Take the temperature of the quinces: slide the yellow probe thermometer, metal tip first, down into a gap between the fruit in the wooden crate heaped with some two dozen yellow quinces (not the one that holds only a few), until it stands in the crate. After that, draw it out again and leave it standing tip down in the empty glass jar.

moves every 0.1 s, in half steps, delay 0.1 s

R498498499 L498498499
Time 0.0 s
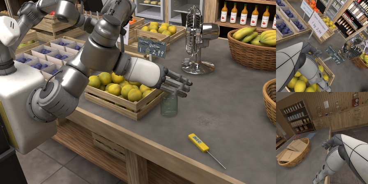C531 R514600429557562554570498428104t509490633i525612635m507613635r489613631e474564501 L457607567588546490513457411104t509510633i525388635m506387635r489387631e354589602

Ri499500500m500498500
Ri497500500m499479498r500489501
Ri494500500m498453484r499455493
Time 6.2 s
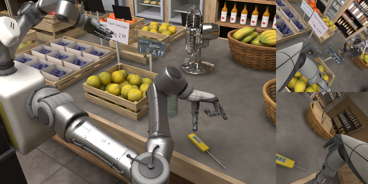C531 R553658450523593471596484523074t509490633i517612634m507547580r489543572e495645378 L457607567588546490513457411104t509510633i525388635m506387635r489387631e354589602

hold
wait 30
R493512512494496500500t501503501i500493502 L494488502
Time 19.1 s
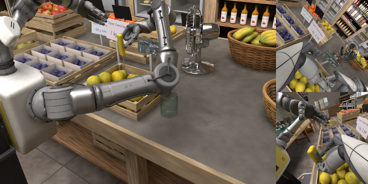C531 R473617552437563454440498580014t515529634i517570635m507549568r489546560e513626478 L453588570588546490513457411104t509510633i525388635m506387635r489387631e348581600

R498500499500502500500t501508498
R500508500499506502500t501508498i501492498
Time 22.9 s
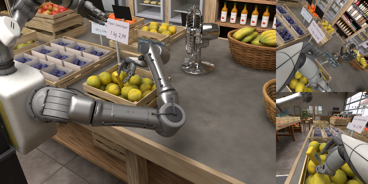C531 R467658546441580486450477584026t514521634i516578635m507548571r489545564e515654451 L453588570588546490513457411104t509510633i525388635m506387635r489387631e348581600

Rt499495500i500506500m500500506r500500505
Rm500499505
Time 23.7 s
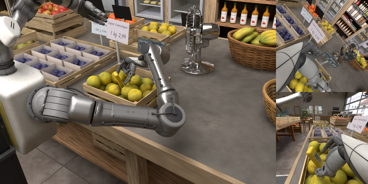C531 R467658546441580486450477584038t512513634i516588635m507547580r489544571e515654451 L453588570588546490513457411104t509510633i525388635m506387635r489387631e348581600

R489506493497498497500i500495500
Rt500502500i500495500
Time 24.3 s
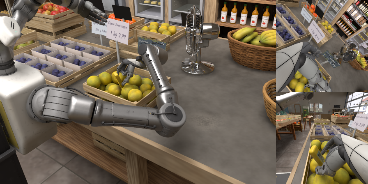C531 R465659544443580484449481584028t513519634i516579635m507547580r489544571e515654451 L453588570588546490513457411104t509510633i525388635m506387635r489387631e348581600

Ri500497500
Rt501504500i500496500
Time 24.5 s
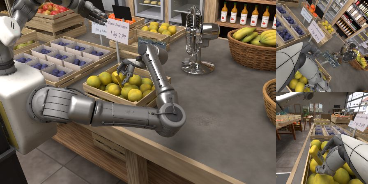C531 R465659544443580484449481584025t514521634i516578635m507547580r489544571e515654451 L453588570588546490513457411104t509510633i525388635m506387635r489387631e348581600

Rt501505500i500497500
Rt501505500i500496500
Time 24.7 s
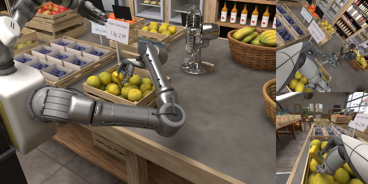C531 R465659544443580484449481584021t514524634i517575635m507547580r489544571e515654451 L453588570588546490513457411104t509510633i525388635m506387635r489387631e348581600

Rt501504500i500496500
Rt501504500i500496500
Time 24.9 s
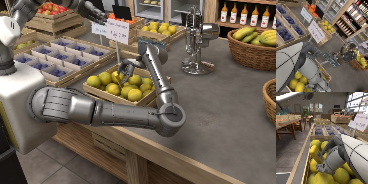C531 R465659544443580484449481584017t515527634i517573635m507547580r489544571e515654451 L453588570588546490513457411104t509510633i525388635m506387635r489387631e348581600

Rt501504500i500498500
Rt500502499i500497499
Rt501509498i501490498m500500498r500500498
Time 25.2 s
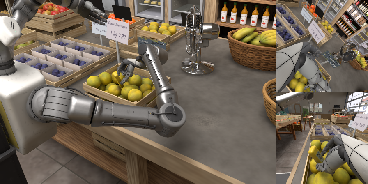C531 R465659544443580484449481584015t515528634i517572636m507547580r489544571e515654451 L453588570588546490513457411104t509510633i525388635m506387635r489387631e348581600

Rt501516495i502484495m500500496r500500497
Rt501518495i502482495r500500497
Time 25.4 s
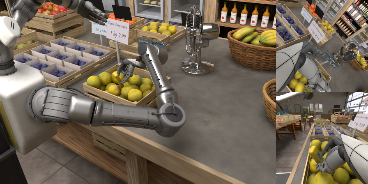C531 R465659544443580484449481584015t515528634i517572635m507547580r489544571e515654451 L453588570588546490513457411104t509510633i525388635m506387635r489387631e348581600

R498494499t502519495i503482494m500500497r500500497
R491480492t501518495m500500497r500500497
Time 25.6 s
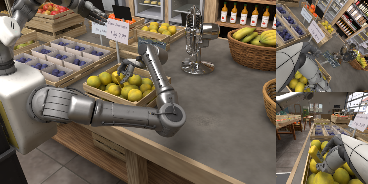C531 R465659544443580484449481584013t515530634i516570635m507547577r489544568e515654451 L453588570588546490513457411104t509510633i525388635m506387635r489387631e348581600

R487462483t501518495m500500497r500500497
R480440475t501518495m500500497r500501497
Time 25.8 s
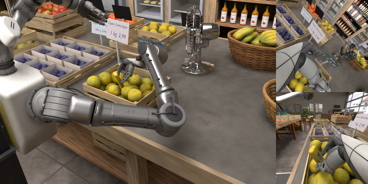C531 R465658544443580484449481584013t515530634i517570635m507547575r489544566e515653450 L453589570588546490513457411104t509510633i525388635m506387635r489387631e348581600

R476424468t501518495m500500497r500501497e512458490
R472410462t501518495m500500497r500501497e513450488
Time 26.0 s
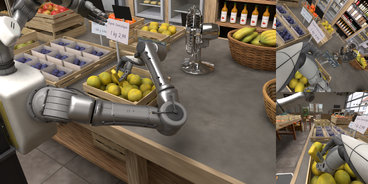C531 R464655542443581484449481584013t515529634i517570635m507547574r489544565e516651449 L453589570588546490513457411104t509510633i525388635m506387635r489387631e348581600

R472404460t501518495m500500497e512448490
R478400463498504501500t501518495m500501497r500501498
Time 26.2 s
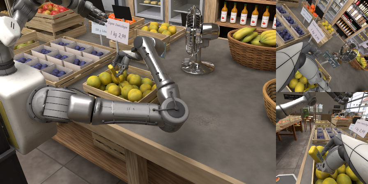C531 R461646539443581484449481584013t515529634i517570635m507547572r489545563e517645447 L453588570588546490513457411104t509510633i525388635m506387635r489387631e348581600

R490398466496510501500t501518495
R512400471492520502500t501518495m500501499r500501499
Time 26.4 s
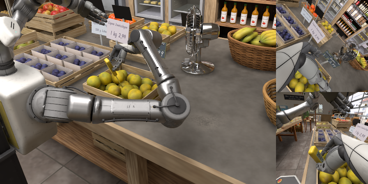C531 R458634534443581485450481584013t515529634i517570635m507547569r489545561e519639446 L453588570588546490513457411104t509510633i525388635m506387635r489387631e348581600

R537408476490528501500t501518495
R566430482490534501500t502518495
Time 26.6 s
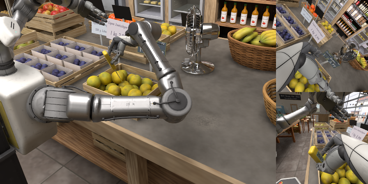C531 R459624531442580486456483588013t515529634i517570635m507548568r489546560e519633443 L453588570588546490513457411104t509510633i525388635m506387635r489387631e348581600

R585454485489534499500t502518495
R598480487487536500500t502518495
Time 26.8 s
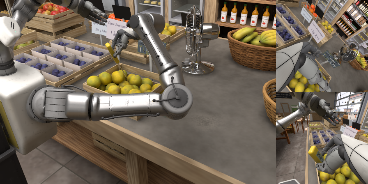C531 R465616529441580491466486593013t515529634i517570635m507548568r489546560e520627438 L453588570588546490513457411104t509510633i525388635m506387635r489387631e348581600

R603500488487536500500t502518495
R602520491489536499500t502518495e493486448
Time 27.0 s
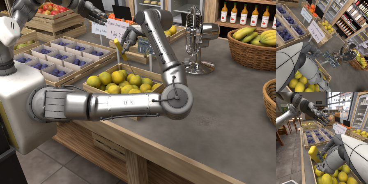C531 R476613528439579495478490597013t515529634i517570635m507548568r489546560e519623433 L453588570588546490513457411104t509510633i525388635m506387635r489387631e348581600

R595536490489534499500t502518495e491490450
R581546492489530499500t502518495
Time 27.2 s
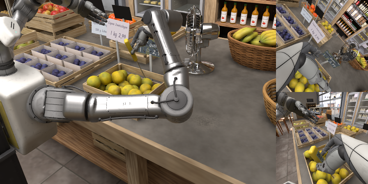C531 R486615527439579499491494599013t515529634i517570635m507548568r489546560e518622427 L453588570588546490513457411104t509510633i525388635m506387635r489387631e348581600

R565550493491526498500t502518495
R544542495493520498500t502518495
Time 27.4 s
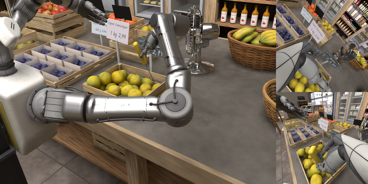C531 R495619526439579503502498600013t515529634i517570635m507548568r489546560e517621422 L453589570588546490513457411104t509510633i525388635m506387635r489387631e348581599

R528532496495514497500t502518495
R512516498t502518495
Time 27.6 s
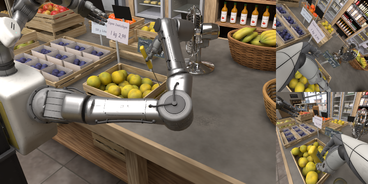C531 R500623526439579506509500600013t515529634i517570635m507548568r489546560e517621419 L453588570588546490513457411104t509510633i525388635m506387635r489387631e348581599

Rt502518495
Rt502518495
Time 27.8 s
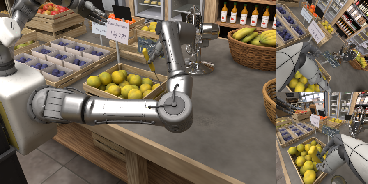C531 R503626526440579507513501599013t515529634i517570635m507548568r489546560e516622418 L453588570588546490513457411104t509510633i525388635m506387635r489387631e348581599

Rt502518495
R498500499499502498500t502518495
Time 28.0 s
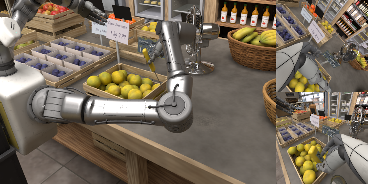C531 R503626526440580507513501599013t515529634i517570635m507548568r489546560e516622418 L453588570588546490513457411104t509510633i525388635m506387635r489387631e348581599

R503510497499506498500t502518495
R509524495497508497500t502518495
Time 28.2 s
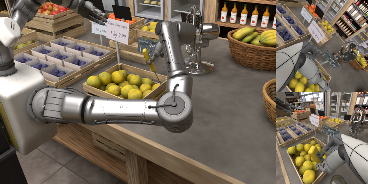C531 R503627526440580507513501599013t515529634i517570635m507548568r489546560e516622417 L453588570588546490513457411104t509510633i525388635m506387635r489387631e348581599

R515540494497508497500t502518495
R519552494499508496500t502518495
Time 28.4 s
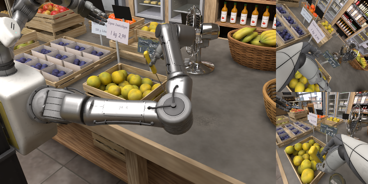C531 R505630525441581508517502599013t515529634i517570635m507548568r489546560e516622416 L453588570588546490513457411104t509510633i525388635m506387635r489387631e348581599

R523562493t502518495
R527564494t502518495
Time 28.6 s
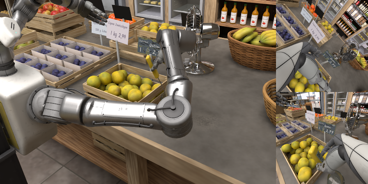C531 R506635525442581509519502598013t515529634i517570635m507548568r489546560e515623414 L453588570588546490513457411104t509510633i525388635m506387635r489387631e348581599

R526562496t502518495
R522556496t502518495
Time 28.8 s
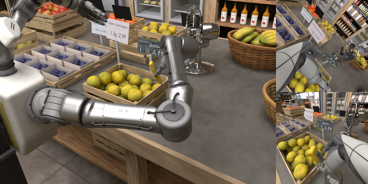C531 R510643524442581510520502598013t515529634i517570635m507548568r489546560e515625412 L453588570588546490513457411104t509510633i525388635m506387635r489387631e348581599

R518548497t502518495
R516542497t502518495
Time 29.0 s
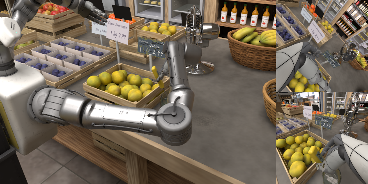C531 R512648524442581510520502598013t515529634i517570635m507548568r489546560e515628412 L453589570588546490513457411104t509510633i525388635m506387635r489387631e348581599

R511534497t502518495
R510528497t502518495
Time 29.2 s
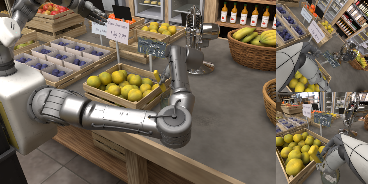C531 R515653524442581510520502598013t515529634i517570635m507548568r489546560e515630411 L453588570588546490513457411104t509510633i525388635m506387635r489387631e348581600

R506520498t502518495
R504512499t502518495
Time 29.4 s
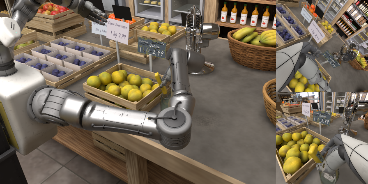C531 R516656524443581510520502598013t515529634i517570635m507548568r489546560e514632411 L453588570588546490513457411104t509510633i525388635m506387635r489387631e348581600

R500504500t502518495
Rt502518495
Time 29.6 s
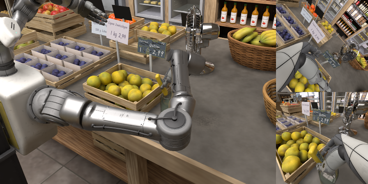C531 R516658523443581510520502598013t515529634i517570635m507548568r489546560e514633411 L453588570588546490513457411104t509510633i525388635m506387635r489387631e348581599

Rt502518495
R498496499t502518495
Rt501514496i501487496
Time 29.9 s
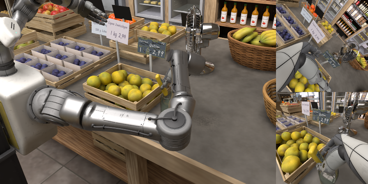C531 R516658524443581510520502598013t515529634i517570635m507548568r489546560e514633411 L453588570588546490513457411104t509510633i525388635m506387635r489387631e348581599

Rt500505499i500496499
Rt500499500i501500500
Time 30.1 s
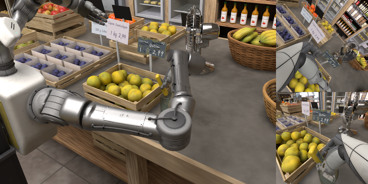C531 R516658523443581510520502598014t515529634i517570635m507548568r489546560e514633411 L453588570588546490513457411104t509510633i525388635m506387635r489387631e348581599

Ri501500500
Rt500499500i501500500
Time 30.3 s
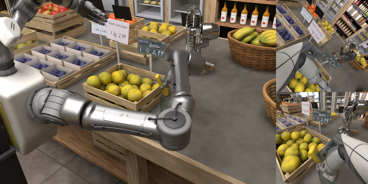C531 R516658523443581510520502598016t515528634i517571635m507548568r489546560e514633411 L453588570588546490513457411104t509510633i525388635m506387635r489387631e348581599

Ri500501500
Rt500498500i500503500
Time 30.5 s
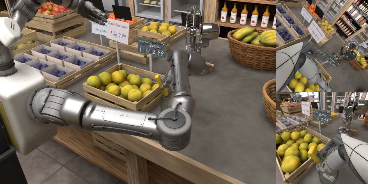C531 R516658523443581510520502598017t515527634i518572635m507548568r489546560e514633411 L453588570588546490513457411104t509510633i525388635m506387635r489387631e348581599

Rt499494500i499508500m500499504r500499503
Rt498491500i499510500m500499507r500498506
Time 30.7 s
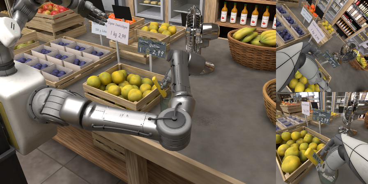C531 R516658523443581510520502598019t515526634i517574635m507548568r489546560e514633411 L453588570588546490513457411104t509510633i525388635m506387635r489387631e348581599

Rt499492500i499508500m500498508r500497507
Rm499500507r500499506
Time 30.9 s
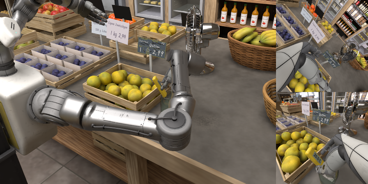C531 R516658523443581510520502598028t514520634i517581635m507547574r489544565e514633411 L453588570588546490513457411104t509510633i525388635m506387635r489387631e348581599

Ri500502500r500500505
Rm500501503r500500503
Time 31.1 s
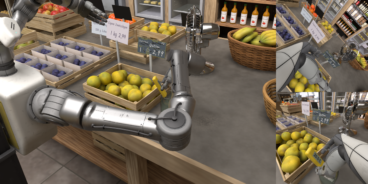C531 R516658523443581510520502598031t513518634i516583635m507547578r489544569e514633411 L453588570588546490513457411104t509510633i525388635m506387635r489387631e348581599

hold
R499496498m500500501
R510486497
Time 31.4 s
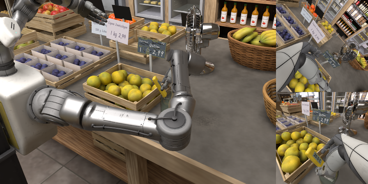C531 R516658523443581510520502598032t513517634i516584635m507547580r489544571e514633411 L453588570588546490513457411104t509510633i525388635m506387635r489387631e348581599

R524474495
R536454495
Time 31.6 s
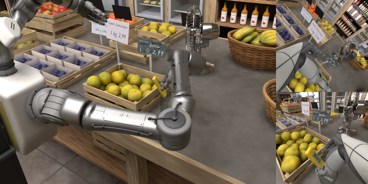C531 R517657523443581510520502598032t513517634i516584635m507547580r489543571e515633411 L453588570588546490513457411104t509510633i525388635m506387635r489387631e348581599

R546438493e509478529
R552420493 Le502500501
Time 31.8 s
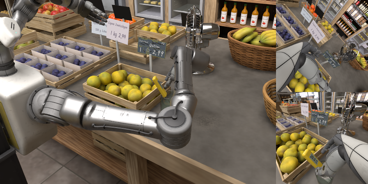C531 R521653523443581510520502598032t513517634i516584635m507547580r489543571e515632413 L453588570588546490513457411104t509510633i525388635m506387635r489387631e348581599

R554412492e512470540
R548418492
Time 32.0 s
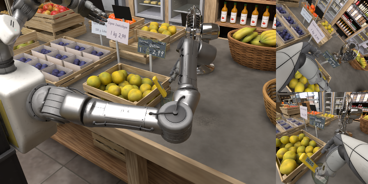C531 R527645522443581510520502598032t513517634i516584635m507547580r489543571e516628416 L453588570588546490513457411104t509510633i525388635m506387635r489387631e348580600

R544418493
R532438495
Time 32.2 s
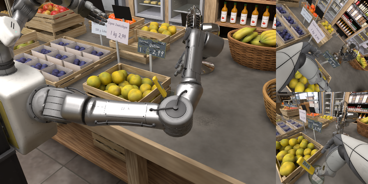C531 R533636521443581510520502598032t513517634i516584635m507547580r489543571e517625420 L453588570588546490513457411104t509510633i525388635m506387635r489387631e348581600

R522456496
R512476498
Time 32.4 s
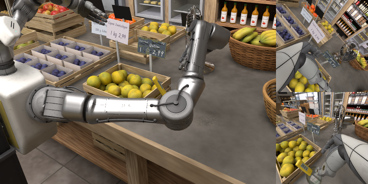C531 R536630521443581510520502598032t513517634i516584635m507547580r489543571e518623423 L453588570588546490513457411104t509510633i525388635m506387635r489387631e348581600

hold
hold
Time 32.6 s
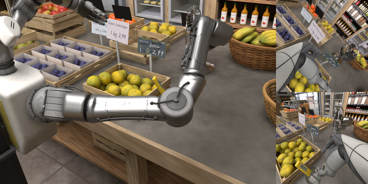C531 R538627520443581510520502598032t513517634i516584635m507547580r489543571e518622425 L453588570588546490513457411104t509510633i525388635m506387635r489387631e348581600

hold
hold
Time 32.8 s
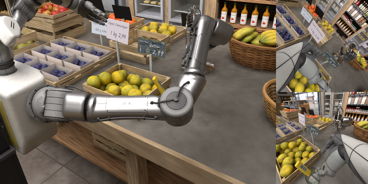C531 R538627520443581510520502598032t513517634i516584635m507547580r489543571e518622425 L453588570588546490513457411104t509510633i525388635m506387635r489387631e348581600

hold
hold
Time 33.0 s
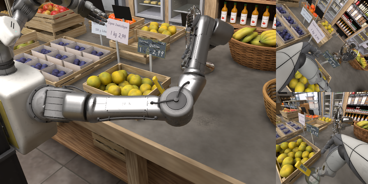C531 R538627520443581510520502598032t513517634i516584635m507547580r489543571e518622425 L453588570588546490513457411104t509510633i525388635m506387635r489387631e348581600

hold
hold
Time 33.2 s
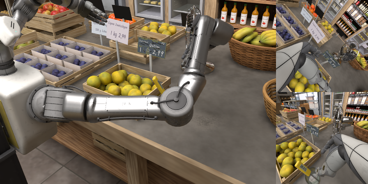C531 R538627521443581510520502598032t513517634i516584635m507547580r489543571e518622425 L453588570588546490513457411104t509510633i525388635m506387635r489387631e348581600

hold
hold
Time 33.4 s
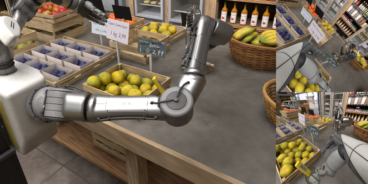C531 R538627521443581510520502598032t513517634i516584635m507547580r489543571e518622425 L453588570588546490513457411104t509510633i525388635m506387635r489387631e348581600

done
